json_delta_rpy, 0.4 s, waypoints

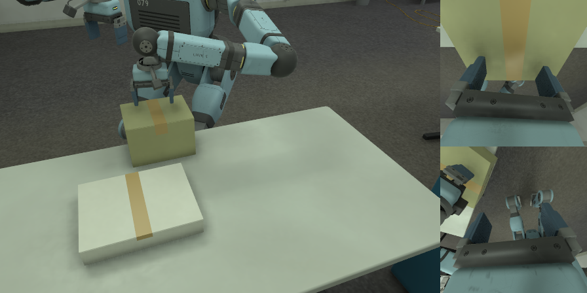R 535 95 325, 0 0 -100, 0 -100 0, 94. L 568 262 172, 0 0 -100, 57 -82 0, 94. Camera 1268 813 655, -72 -34 -61, -43 90 1

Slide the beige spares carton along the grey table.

{"right": {"position": {"x": -0.1, "y": 0.2, "z": -0.1}}, "left": {"position": {"x": -0.5, "y": 0.8, "z": -24.9}}}
